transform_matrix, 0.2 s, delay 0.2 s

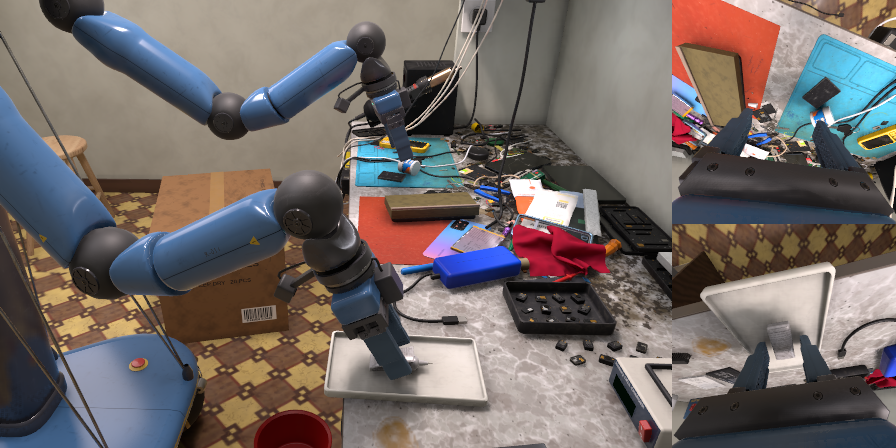R 688 -372 27, 47 -3 -88, 5 100 0, 44. L 730 180 97, 35 0 -94, -12 99 -4, 85. Camera 631 -881 474, -3 88 -47, 100 3 0
right matrix: -0.882 0.050 0.468 0.688 0.042 0.999 -0.028 -0.372 -0.469 -0.005 -0.883 0.027; gripper: 0.044
left matrix: -0.930 -0.123 0.346 0.730 -0.130 0.991 0.002 0.180 -0.344 -0.043 -0.938 0.097; gripper: 0.085

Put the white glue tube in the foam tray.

right matrix: -0.882 0.050 0.469 0.672 0.042 0.999 -0.028 -0.372 -0.470 -0.005 -0.883 0.078
left matrix: -0.930 -0.123 0.347 0.730 -0.130 0.991 0.002 0.180 -0.344 -0.043 -0.938 0.097
